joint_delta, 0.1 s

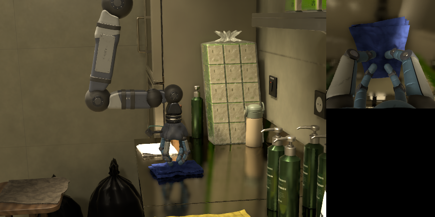R joints 69 -20 119 1 -98 -51, 66 -175 841, 1 0 -100, 94 -34 1, 34, tips 0 -26 145, 25 0 145, 0 24 145, -24 0 145. Torso joints 489. Base. Camera -1540 -535 1369, 95 24 -20, 24 -97 -3

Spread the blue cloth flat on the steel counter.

R507494544473456519491t500497502i504500502m500505502r495500502 B500500500
